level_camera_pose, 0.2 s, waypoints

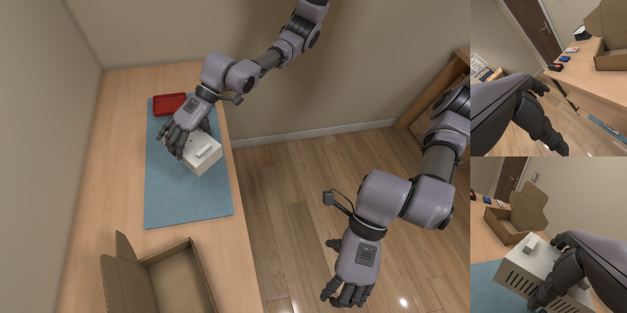R -122 555 380, -13 96 -24, -65 -26 -71, 96, tips 17 -11 123, 26 104 122, 5 101 123, -16 102 121, -43 117 91. L 213 586 62, -9 99 -5, 23 7 97, 96, tips 15 12 123, 26 -105 124, 5 -106 125, -16 -106 122, -40 -102 103. Base. Camera 749, 0 85 53, 100 0 0
R470639345487596476435474429096t500500500i500500500m500500500r500500500l500500500 L553647265491599495523507597096t500500500i500500500m500500500r500500500l500500500 B500500500

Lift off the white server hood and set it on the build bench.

R471645334493596473453473416084t500512503i499495501m500494501r501495501
